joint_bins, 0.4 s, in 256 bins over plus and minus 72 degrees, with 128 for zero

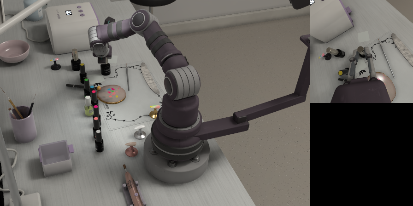R joints -5 68 47 77 60 -16 11, 412 91 77, 71 -20 -68, -30 -96 -2, 17. Camera -694 312 831, 72 -26 -65, -32 -95 3

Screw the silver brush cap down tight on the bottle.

104 143 120 77 142 146 125 0
